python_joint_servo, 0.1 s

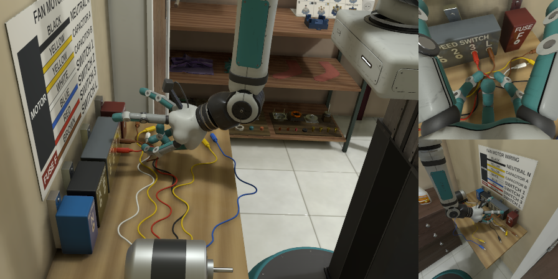R joints -22 57 123 38 -56 145, 590 81 60, 80 -22 -56, -59 -44 -68, 91, tips 0 -119 127, 112 -36 129, 11 17 147, 12 -17 93, -17 -6 146. Torso joints 863. Base. Camera 492 848 556, -4 -85 -53, -100 1 7
arm.servo_j([-0.390, 0.991, 2.155, 0.656, -0.984, 2.526])
arm.gripper.move(0.091)
arm.move_thumb(0.000, -0.119, 0.127)
arm.move_index(0.112, -0.036, 0.129)
arm.move_middle(0.011, 0.017, 0.147)
arm.move_ring(0.012, -0.017, 0.093)
arm.move_little(-0.017, -0.006, 0.146)
torso.move(0.863)
base.move(0.000, 0.000, 0.000)

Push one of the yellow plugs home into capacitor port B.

arm.servo_j([-0.461, 0.992, 2.145, 0.905, -0.970, 2.512])
arm.gripper.move(0.090)
arm.move_middle(0.011, 0.015, 0.147)
